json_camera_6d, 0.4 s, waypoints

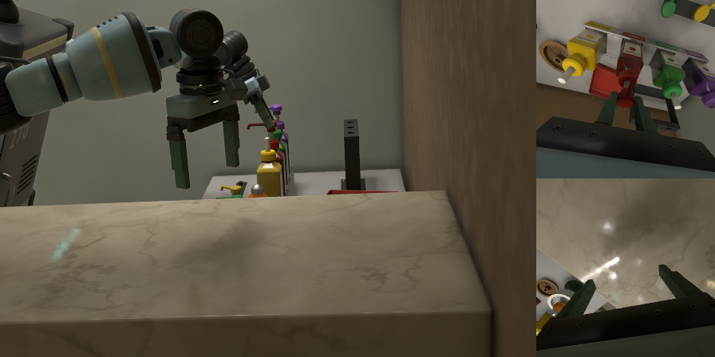R -91 -14 1265, 7 95 30, -57 28 -77, 110. L 3 -142 2073, 47 85 22, 7 -29 96, 29. Base. Camera 705, -7 -95 -29
{"right": {"position": [-0.091, -0.014, 1.265], "rotation": [0.816, 0.120, -0.565, -0.574, 0.279, -0.770], "gripper": 0.110}, "left": {"position": [0.003, -0.142, 2.073], "rotation": [-0.879, 0.437, 0.192, 0.066, -0.287, 0.956], "gripper": 0.029}, "base": [0.000, 0.000, 0.000]}

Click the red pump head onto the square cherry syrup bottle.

{"right": {"position": [-0.090, -0.014, 1.265], "rotation": [0.816, 0.120, -0.565, -0.574, 0.278, -0.770], "gripper": 0.110}, "left": {"position": [0.008, -0.138, 2.074], "rotation": [-0.882, 0.430, 0.192, 0.065, -0.292, 0.954], "gripper": 0.020}, "base": [0.000, 0.000, 0.000]}
